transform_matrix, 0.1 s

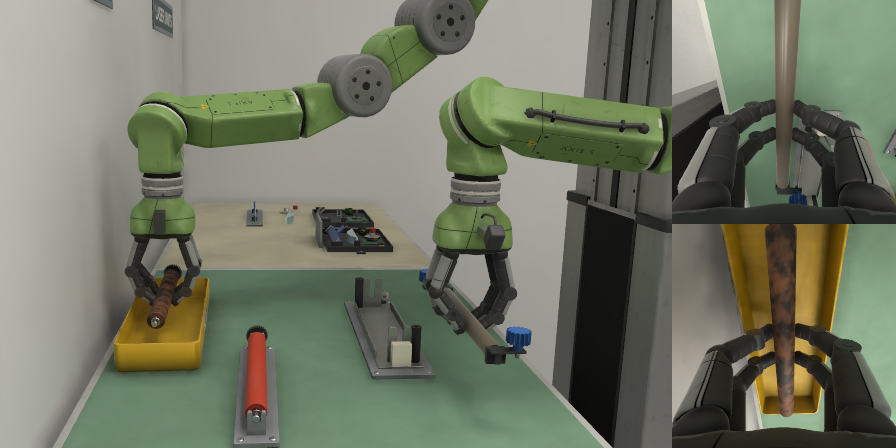R 603 -86 58, 0 -1 -100, -100 6 0, 16, tips 19 -16 146, 18 17 146, -18 17 146, -18 -16 145. L 220 167 89, 0 0 -100, 100 -8 0, 12, tips 18 14 145, 18 -14 145, -18 -14 145, -18 14 145. Base. Camera 544 993 377, -18 -96 -19, -98 18 2
right matrix: -0.057 -0.998 0.000 0.603 -0.998 0.057 -0.006 -0.086 0.006 0.000 -1.000 0.058; gripper: 0.016; thumb: 0.019 -0.016 0.146; index: 0.018 0.017 0.146; middle: -0.018 0.017 0.146; ring: -0.018 -0.016 0.145
left matrix: 0.081 0.997 0.000 0.220 0.997 -0.081 0.000 0.167 0.000 0.000 -1.000 0.089; gripper: 0.012; thumb: 0.018 0.014 0.145; index: 0.018 -0.014 0.145; middle: -0.018 -0.014 0.145; ring: -0.018 0.014 0.145
base: 0.000 0.000 0.000

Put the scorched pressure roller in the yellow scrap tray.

right matrix: -0.057 -0.998 -0.001 0.601 -0.998 0.057 -0.012 -0.078 0.012 0.000 -1.000 0.035; gripper: 0.001; thumb: 0.019 0.009 0.132; index: 0.018 -0.019 0.125; middle: -0.018 -0.020 0.124; ring: -0.018 0.019 0.124
left matrix: 0.081 0.997 0.000 0.220 0.997 -0.081 0.001 0.167 0.001 0.000 -1.000 0.089; gripper: 0.000; thumb: 0.018 -0.010 0.133; index: 0.018 0.023 0.122; middle: -0.018 0.021 0.124; ring: -0.018 -0.021 0.124
